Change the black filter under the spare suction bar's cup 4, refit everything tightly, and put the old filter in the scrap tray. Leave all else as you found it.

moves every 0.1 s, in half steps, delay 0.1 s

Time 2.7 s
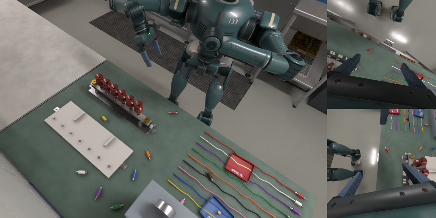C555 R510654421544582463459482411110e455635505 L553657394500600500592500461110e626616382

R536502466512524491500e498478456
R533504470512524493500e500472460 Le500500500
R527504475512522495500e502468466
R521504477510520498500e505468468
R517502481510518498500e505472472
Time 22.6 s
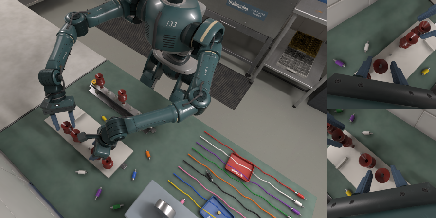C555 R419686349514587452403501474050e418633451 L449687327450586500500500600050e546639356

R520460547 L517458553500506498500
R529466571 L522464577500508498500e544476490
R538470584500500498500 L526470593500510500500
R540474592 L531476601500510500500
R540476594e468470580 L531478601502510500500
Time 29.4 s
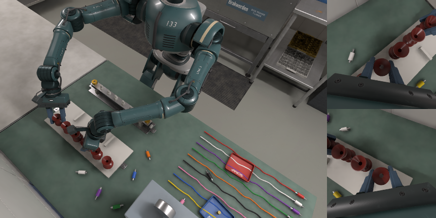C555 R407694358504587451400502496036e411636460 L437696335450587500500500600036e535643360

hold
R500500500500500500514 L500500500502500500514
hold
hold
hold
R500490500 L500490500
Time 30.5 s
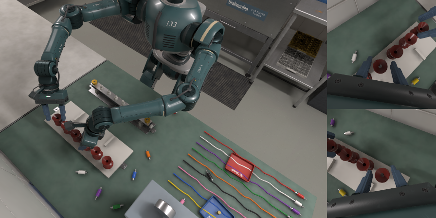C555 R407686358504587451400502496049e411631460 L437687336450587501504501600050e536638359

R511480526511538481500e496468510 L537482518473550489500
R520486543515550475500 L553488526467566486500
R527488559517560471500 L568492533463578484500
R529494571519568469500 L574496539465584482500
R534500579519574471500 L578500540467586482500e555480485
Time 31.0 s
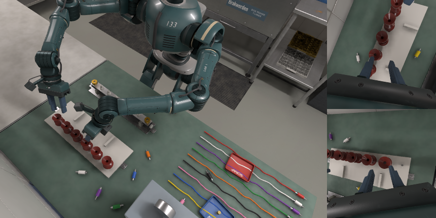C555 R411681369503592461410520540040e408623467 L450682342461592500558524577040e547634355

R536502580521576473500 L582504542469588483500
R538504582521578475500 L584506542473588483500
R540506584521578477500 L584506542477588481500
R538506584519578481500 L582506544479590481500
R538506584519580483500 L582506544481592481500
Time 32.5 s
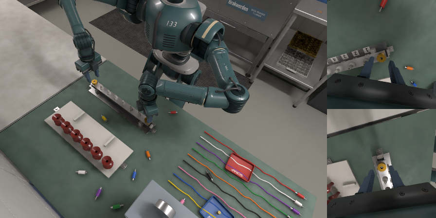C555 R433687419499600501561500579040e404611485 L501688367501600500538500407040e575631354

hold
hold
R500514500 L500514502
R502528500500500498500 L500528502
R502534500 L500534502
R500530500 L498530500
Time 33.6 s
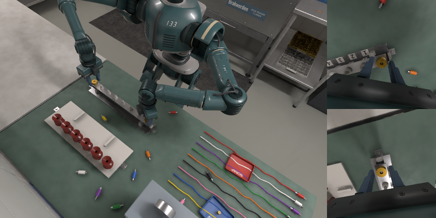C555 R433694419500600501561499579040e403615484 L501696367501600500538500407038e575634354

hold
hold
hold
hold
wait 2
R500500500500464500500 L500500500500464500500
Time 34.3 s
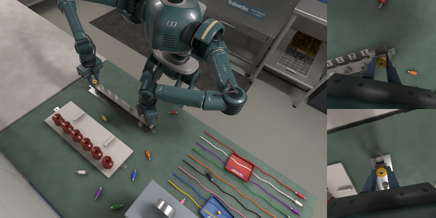C555 R433694419500600501561499579027e403615484 L501696367501600500538500407027e575634354

R500500500500426500500 L500500500500424500500
R500500500500402500500e500502500 L500500500500402500500e500496500
R500500500500394500500 L500500500500394500500
R500500500500390500500 L500500500500390500500
R500500500500390500500 L500500500500390500500
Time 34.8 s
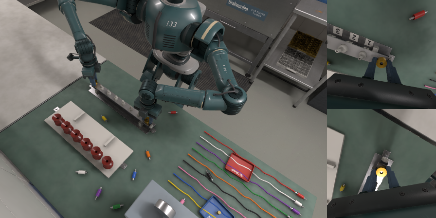C555 R433694419500600501478499598027e403616484 L501696367500600501595500470027e575634354

R500500500500390500500 L500500500500390500500
R500500500500388500500e498502502 L500500500500388500500e500498500
R500500500500388500500 L500500500500388500500
R500500500500390500500 L500500500500390500500
R500500500500390500500 L500500500500390500500
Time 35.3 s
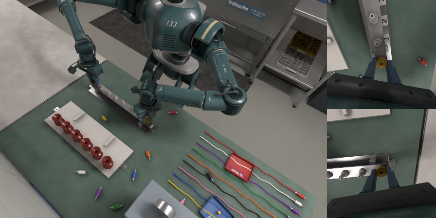C555 R433694419500600501405500531027e402618484 L501695367500600501575500566027e575635354

R500500500500388500500e500502500 L500500500500388500500
R500500500500388500500 L500500500500388500500e496498500
R500500500500388500500 L500500500500390500500
R500500500500390500500 L500500500500390500500
R500500500500390500500 L500500500500388500500
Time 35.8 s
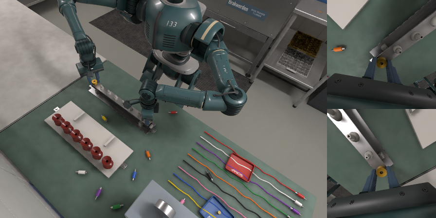C555 R433694419500600501425500434027e402620485 L501695367500600500481500598027e575635354

R500500500500388500500 L500500500500388500500e496500500
R500500500500388500500 L500500500502388500500
R500500500500390500500e500500500 L500500500502390500500
R500500500500390500500 L500500500500390500500
R500500500500388500500 L500500500500388500500
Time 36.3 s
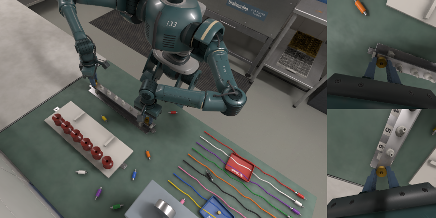C555 R433694419500600501519501402027e402621485 L501695367500600500406500533027e575636354

R500500500500388500500 L500500502500388500500e498500500
R500500500500390500500 L500500500500390500500
R500500500500392500500e500500500 L500500500500392500500
R500500500500398500500 L500500500500398500500
R500500500500412500500 L500500500500412500500
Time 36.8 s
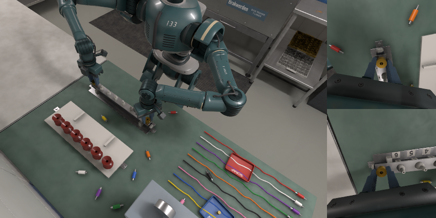C555 R433694419500600500593500464027e401622486 L501695367500600500422500438027e575636354

R500500500500448500500 L500500500500446500500
R500500500500480500500
hold
hold
R500500500500502500510 L500500500500500500510
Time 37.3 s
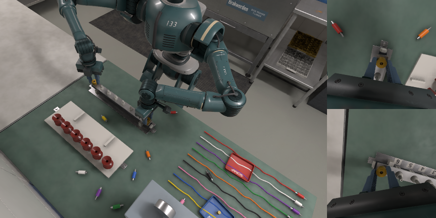C555 R433694419500600500599500487027e401623486 L501695367500600500439500421027e575637354

R500500500500502500509 L500500500500500500509
R500500500500500500500
hold
hold
hold
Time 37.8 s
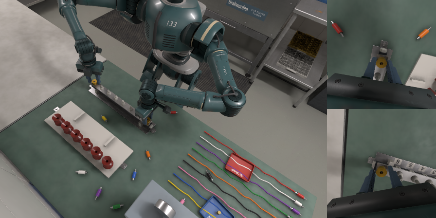C555 R433694419500600500599500487036e401623486 L501695367500600500439500421036e575637354

R500500500500506500500 L500500500500506500500
R500500500500536500500 L500500500500538500500
R500500500500572500500e502494498 L500500500500572500500e500492500
R500500500500596500500 L500500500500594500500
R500500500500606500500 L500498500500606500500
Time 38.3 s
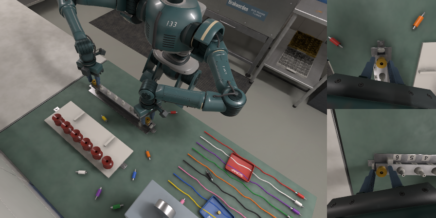C555 R433694419500600500583500444036e401622485 L501695367500600500410500457036e575636354

R500500500500610500500e502496496 L500500502500610500500
R500500500500610500500 L500500502500610500500
R500500500500610500500e502492498 L500500500500610500500
R500500502500612500500 L500500500500612500500
R500498500500612500500 L500500500500612500500e498496500
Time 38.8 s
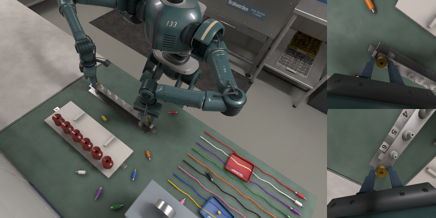C555 R433694419500600501494501400036e402621485 L501695367500600500417500555036e575636354

R500500500500610500500 L500500500500610500500
R500500500500610500500e502492498 L498500500500610500500
R500500500500612500500 L500500500500612500500
R500500500498612500500 L500500500500612500500
R500500500500610500500e502494498 L500500500500610500500e500492502
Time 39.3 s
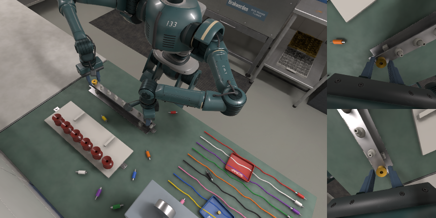C555 R433694419500600501411500455036e402619485 L501695367500600500506500600036e575635354

R500500500500610500500 L500500500500610500500
R500500500500612500500 L500500500500610500500
R500500500500612500500e502494498 L500502500502610500500
R500500500500610500500 L500500500500612500500
R500500500500610500500e502490500 L500500500500612500500
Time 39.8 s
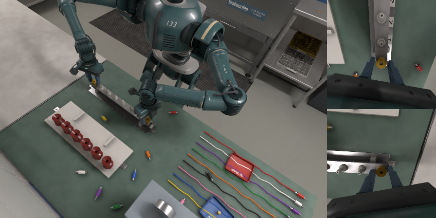C555 R433694419500600501416500554036e402618485 L501695367500600500589500546036e575634354

R500500500500610500500 L500500500500610500500
R500500500500610500500 L500500500500610500500e498496500
R500500500500612500500 L500500498500610500500
R500500500500612500500e504488496 L500500500500612500500
R500500500500610500500 L500500500500610500500
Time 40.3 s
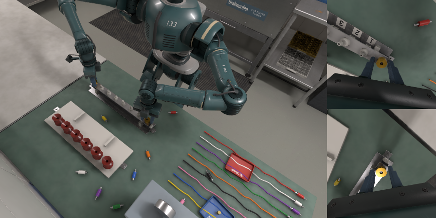C555 R433694419500600500514500599036e403616484 L501695367500600500579500438036e575634354

R500500500500602500500 L500500500500602500500
R500500500500586500500 L500500500500586500500
R500500500500552500500 L500500500500552500500
hold
L500500500500502500500
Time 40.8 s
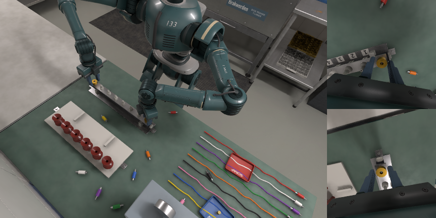C555 R433694419500600500561500579036e403615484 L501695367500600500538500408036e575634354

R500500500500500500464 L500500500500500500464
Le500490498
Re502494498
hold
R500500500500494500500 L500500500500494500500
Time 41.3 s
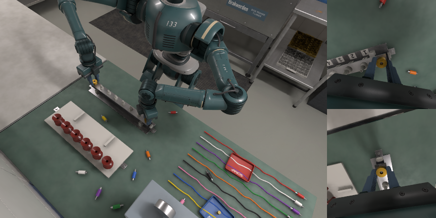C555 R433694419500600500561500579027e403614484 L501695367500600500538500408027e575633354

R500500500500462500500 L500500500500464500500
R500500500500428500500 L500500500500428500500
R500500500500406500500 L500500500500404500500
R500500500500394500500 L500500502500394500500
R500500500500390500500e500504500 L500500502500390500500
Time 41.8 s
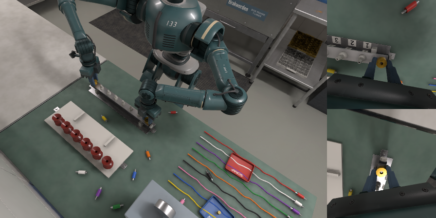C555 R433694419500600500499500600027e403616484 L501695367500600500587500451027e575634354

R500500500500390500500 L500500502500390500500
R500500500500390500500 L500500502500390500500
R500500500500388500500 L500500502500388500500e498498500
R500500500500388500500 L500500502500388500500
R500500500500390500500 L500500502500390500500
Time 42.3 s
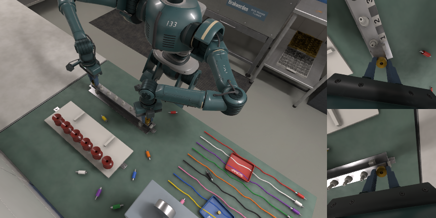C555 R433694419500600501413500550027e402618485 L501695367500600500586500550027e575634354

R500500500500390500500 L500500502500390500500
R500500500500388500500e500502500 L500500500500390500500e500498500
R500500500500388500500 L500500500500388500500
R500500500500388500500 L500500500500388500500
R500500500500390500500 L500500500500390500500
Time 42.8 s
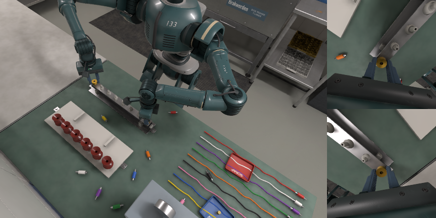C555 R433694419500600501413501450027e402620485 L501695367500600500501500600027e575635354

R500500500500390500500e500502500 L500500500500390500500e500498502
R500500500498388500500 L500500500500388500500
R500500500498388500500 L500500500500388500500
R500500500500390500500 L500500500500388500500
R500500500500390500500e500498500 L500500500500390500500
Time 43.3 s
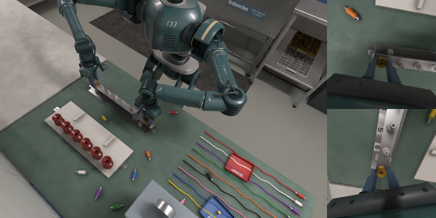C555 R433694419500600501498501400027e402621485 L501695367500600500414500551027e575636354

R500500500500388500500 L500500500500390500500
R500500500500388500500 L500500500500388500500e498498500
R500500500500390500500 L500500500500388500500
R500500500500390500500 L500500500500390500500
R500500500500398500500 L500500500500398500500
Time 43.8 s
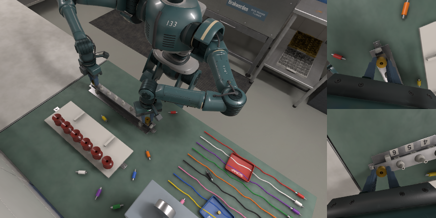C555 R433694419500600501585501448027e401622485 L501695367500600500412500452027e575636354

R500500500500412500500 L500500500500412500500
R500500500500448500500 L500500500500448500500e498498500
R500500500500482500500 L500500500500482500500
hold
hold
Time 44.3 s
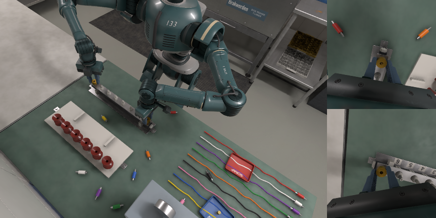C555 R433694419500600501599500487027e401623485 L501695367500600500439500421027e575636354

R500500500500500500510 L500500500500500500510
R500500500500500500509 L500500500500500500509
hold
hold
R500500500500506500500 L500500500500506500500
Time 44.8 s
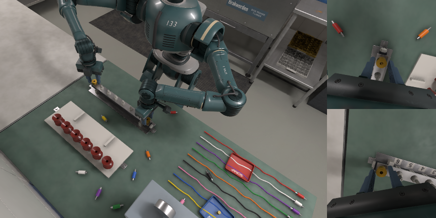C555 R433694419500600501599500487036e401623485 L501695367500600500439500421036e575636354

R500500500500536500500 L500500500500538500500
R500500500500572500500e502494498 L500500500500572500500
R500500500500596500500 L500500500500594500500
R500500500500606500500 L500500500500606500500e498494500
R500500500498610500500 L500500500500610500500
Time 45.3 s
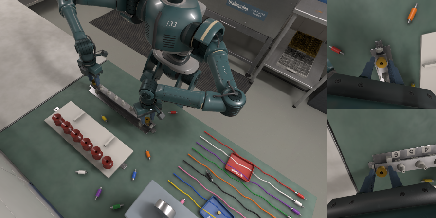C555 R433694419500600501570501428036e401622485 L501695367501600500403501475036e575636354

R500500500498610500500 L500500500500610500500
R500500500500610500500e502494500 L500502500500610500500
R500500500500612500500 L500500500500612500500e498496500
R500498500500612500500 L500498500500612500500
R500500500500610500500 L500498500500612502500
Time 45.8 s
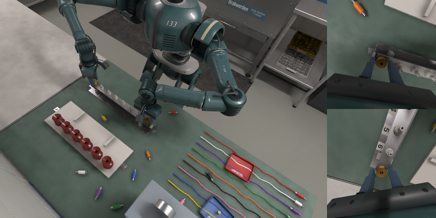C555 R433693419500600501473501404036e402620485 L501695367500600500430500571036e575635354

R500502500500610498500 L500502500502610500500
R500500500500610500500e502492502 L500500500500610500500
R500500500500612500500 L500500502500610500500e500492498
R502498500500612500500 L500500500500610500500
R500498500500610500500e500490500 L498498498500612500500
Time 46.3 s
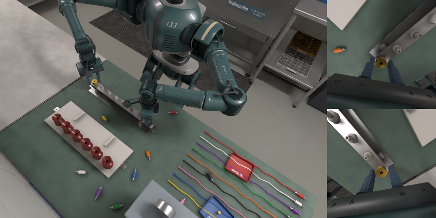C555 R433694419500600501403500474036e402620485 L501695367500600500525500597036e575634354

R500500500500610500500 L500500500500612500500
R500502500500610500500 L502502500500610500500
R500502500500610500500e502494498 L500502500500610500500
R500498500500612500500 L500498500500612502500
R500498500500612500500 L500498500500612500500
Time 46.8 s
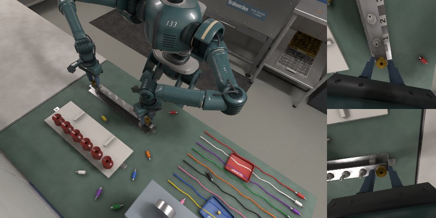C555 R433693419500600500429500570036e402617485 L501695367500600500596500527036e575634354

R500500500500610500500e504492496 L500500500500610500500
R500502500500610500500 L498500500500610500500
R500500500500610500500 L500500500500610500500
R500500500500610500500e504490496 L500500500500610500500
R500500500500602500500 L500502500500602500500e500496500
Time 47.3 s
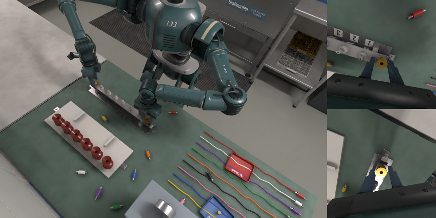C555 R433694419500600500523500597036e403615484 L501695367500600500572500431036e575634354

R500500500500588500500 L500500500500588500500
R500500500500552498500 L500500500500552500500
R500500500500518498500 L500500500500518500500
hold
R500500500500500500464 L500500500500500500464
